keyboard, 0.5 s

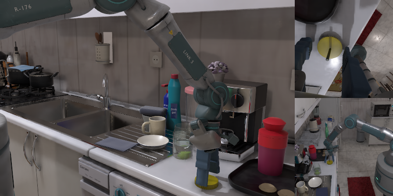R 157 412 784, -7 99 -12, -53 -14 -84, 80. Camera 439, 0 21 98, 100 0 0

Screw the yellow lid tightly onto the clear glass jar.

> f10 x28
